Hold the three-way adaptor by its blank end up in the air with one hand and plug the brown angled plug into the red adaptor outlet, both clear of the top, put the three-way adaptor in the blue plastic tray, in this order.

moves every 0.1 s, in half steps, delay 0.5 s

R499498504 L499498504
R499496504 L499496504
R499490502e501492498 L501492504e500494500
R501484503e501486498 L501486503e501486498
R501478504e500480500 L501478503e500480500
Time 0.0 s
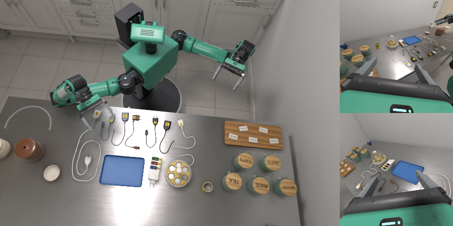C565 R424742347552549430417507444110e341787407 L571736400448540425422514561110e611794487

R501472504e501474498 L499472504e500474500
R499466502e501468496 L499466504e499470497
R499460502e502464494 L501460504e499464497
R501458503e502462494 L501458503e499462497
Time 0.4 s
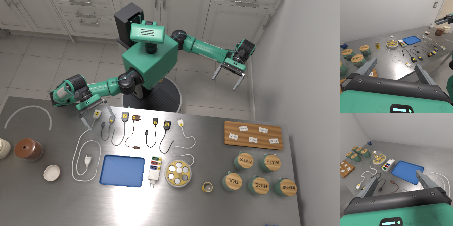C565 R423741347552549430417507444110e341787407 L571735400448540425422514562110e611794487

R501462504e501466496 L499462502e500466500
R499468504e500470500 L499470502e500472500
R499468502e500470500 L501470504e501474498
R501468503e501470498 L501468504e501472498
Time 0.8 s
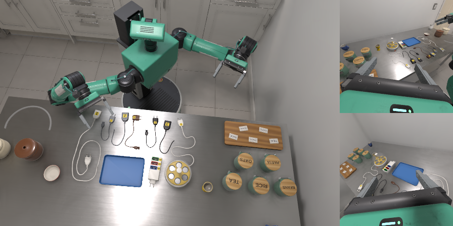C565 R423735347552549430417507444110e341781407 L571729400448540425422514562110e611788487

R501470504e501472498 L499470504e503472499
R501466504e499468497 L499466502e502470501
R499458504e500460500 L501458503e500462500
R499458504e500460500 L501458504e500462500
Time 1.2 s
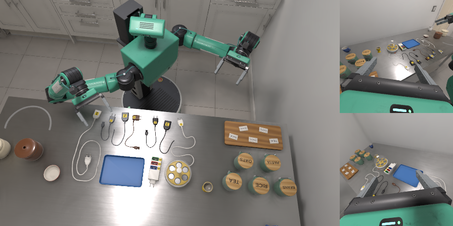C565 R423727347552549430417507444110e341774406 L571721400448540425422514562110e611780486

R501460504e501462498 L499460504e500462500
R501464503e501464498 L499464504e500466500
R499460502e501462498 L501462504e500466500
R499458504e501462498 L501460503e500464500
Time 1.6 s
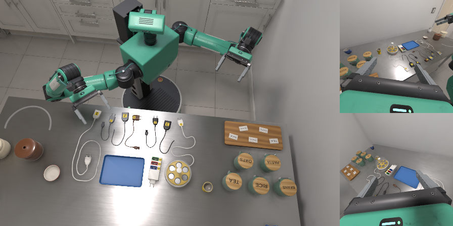C565 R424720347552549430417507444110e341767406 L571714400448540425422514561110e611774486

R501462504e500464500 L501462504e500466500
R501468503e500468500 L499468504e500470500
R501468503e501468498 L499468504e501472498
R499464504e501466498 L501464503e500468500
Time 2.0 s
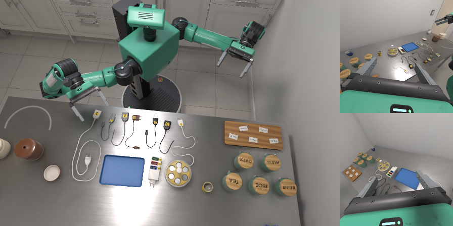C565 R424712347552549430417507444110e341759406 L571706400448540425422514562110e611765486

R499464504e500466500 L501464503e500466500
R501466504e500468500 L501466504e501470498
R501466504e501468498 L499466504e500470500
R499466504e501468496 L499468504e500470500
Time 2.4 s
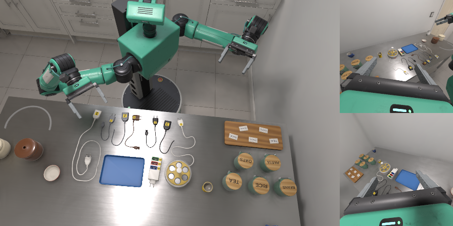C565 R424705347552549430417507444110e341751406 L571699400448540425422514562110e611757486

R499462502e501464498 L499464504e501466498
R501462503e500462500 L501462504e501466498
R501462504e500462500 L501462504e500464500
R501460504e501462498 L501460504e500462500
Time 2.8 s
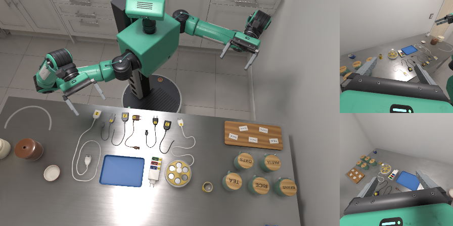C565 R424697347552549430417507444110e341744406 L571691400448540425422514562110e611750486

R499458504e501462496 L499458504e500462500
R499462504e501464498 L499462504e500466500
R501462504e500464500 L499464502e501466498
R501464504e500466500 L501466503e500468500
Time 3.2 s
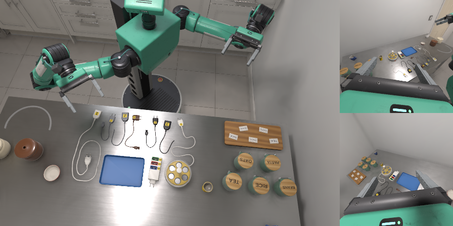C565 R424691347552549430417507444110e341736406 L571685400448540425422514561110e611743486

R501466504e501468498 L501466504e500470500
R499468504e501470498 L501468504e500470500
R499468504e501470498 L499468504e501470498
R499464504e501466498 L499466504e499468497
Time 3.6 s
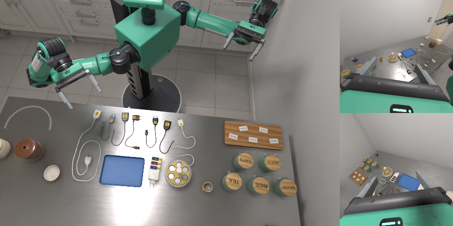C565 R423683347552549430417507444110e341728406 L571677400448540425422514562110e611735486

R501466503e501466498 L501466504e500470500
R501466504e501466498 L501466504e500468500
R501460504e500462500 L501462504e501464498
R501460504e501462498 L499460504e500464500
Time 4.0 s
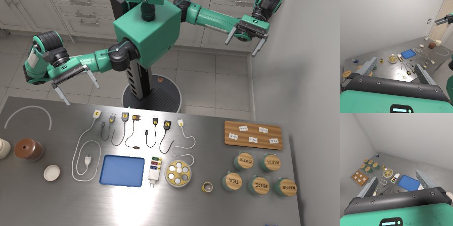C565 R423675347552549430417507444110e341721406 L571669400448540425422514562110e611728486

R499462504e501464496 L499460504e500464500
R499458504e501460498 L501458504e501462498
R501456504e500458500 L501458504e501462498
R501460504e501460498 L501460504e500464500
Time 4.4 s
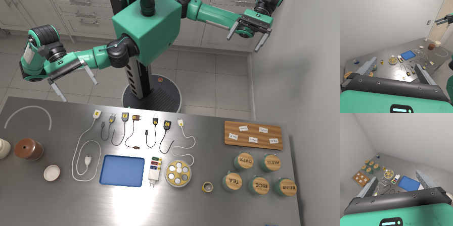C565 R424668347552549430417507444110e341714406 L571662400448540425422514562110e611721486

R501458504e501460498 L501458504e500460500
R501462504e500462500 L499462504e500464500
R499460504e501462498 L499462504e500464500
R499458504e501462498 L501460504e501464498
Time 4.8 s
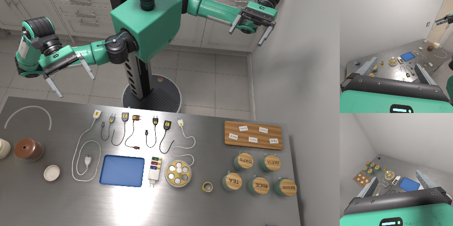C565 R423660347552549430417507444110e341706406 L571654400448540425422514561110e611712486

R501462504e501464498 L501462504e500466500
R501470504e500470500 L501470504e500472500
R501476504e499474502 L501476504e500478500
R499482504e499480504 L499482504e500484500
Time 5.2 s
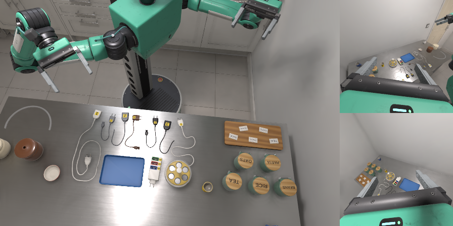C565 R424651347552549430417507444110e341697406 L571645400448540425422514562110e611704486

R499488504 L499488504e500490500
hold
L501498504
hold
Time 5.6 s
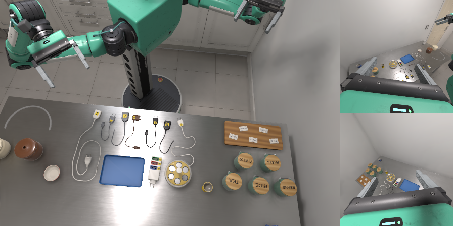C565 R424644347552549430417507444110e341690406 L571638400448540425422514562110e611696486

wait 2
R501496503
R501496498499502497500
R503494491498506493500
R505492485499508491500
